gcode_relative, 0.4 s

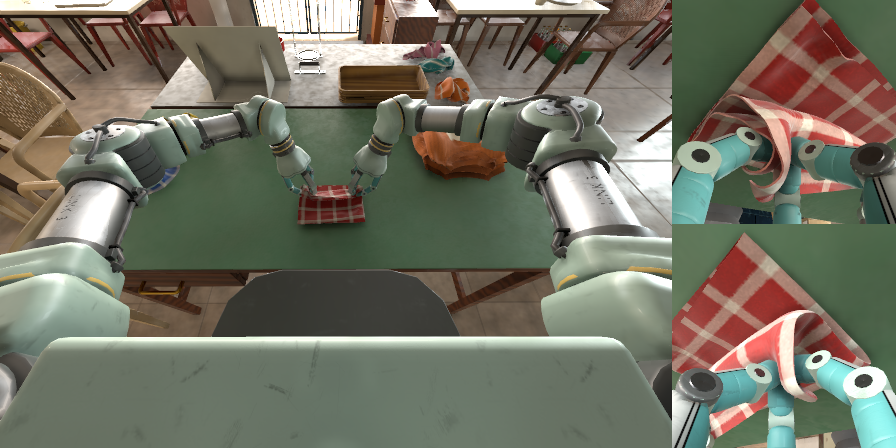R 540 -58 859, -17 34 -93, -94 -32 5, 0, tips 0 -8 144, 10 3 144, -6 1 143. L 536 79 859, -17 -34 -92, 95 -31 -6, 0, tips 0 8 142, 9 -3 142, -6 -1 141. Base. Head 0 58. Camera 96 0 1388, 53 0 -85, 0 -100 0

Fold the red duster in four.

T1 G91 G1 X9.7 Y0.7 Z-19.8 A0.0 B0.0 C0.0 S33.5
T2 G91 G1 X9.4 Y0.5 Z-19.5 A0.0 B0.0 C0.0 S22.5
